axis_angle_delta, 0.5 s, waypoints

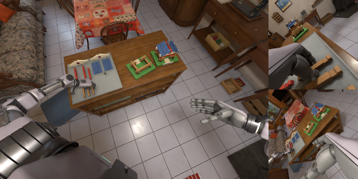R 399 -174 428, -50 80 -33, 77 24 -59, 96, tips 15 -12 123, 26 105 124, 5 106 125, -16 106 122, -40 102 103. L 303 525 25, 5 -5 -100, -77 63 -7, 11, tips 15 -32 125, 21 -59 126, 5 -58 126, -11 -40 66, -27 -37 59. Base. Head 30 69. Camera 209 28 838, 32 18 -93, 50 -87 0

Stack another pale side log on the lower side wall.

right position: 0.0 0.0 0.0; thumb: 0.0 0.0 0.0; ring: 0.0 0.0 0.0
left position: 0.9 -0.4 1.4; gripper: 0.0; thumb: 0.4 -2.9 -1.2; index: -0.1 1.3 -0.5; middle: 0.0 1.3 -0.7; ring: 0.0 0.0 -0.4; little: 0.0 0.0 -0.3
base: 0.0 0.0 0.0
